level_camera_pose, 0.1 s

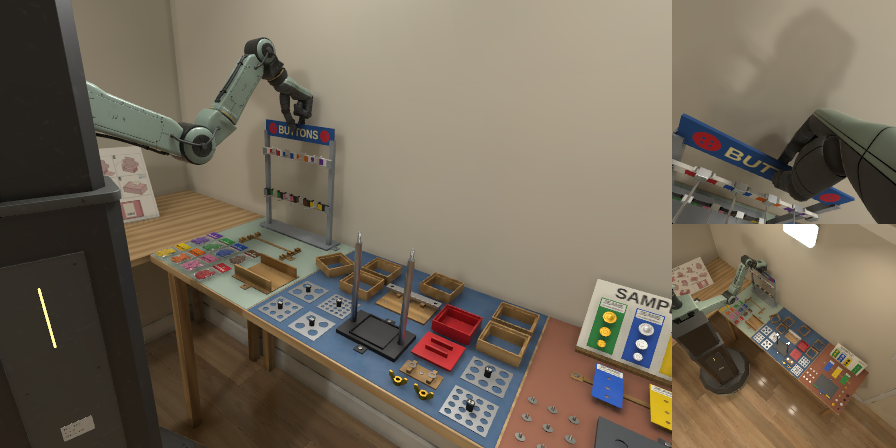R -125 154 1287, 8 100 5, 74 -10 66, 0, tips 19 44 148, 22 68 149, 8 54 76, -14 52 67. Base. Camera 552, 2 36 93, 100 -4 0
R469539572508600505574490566000t500500500i500500500m500500500r500500500 B500500500

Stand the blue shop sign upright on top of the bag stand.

R469538572508600505574490566007t500495500i499505500m500499507r500498506
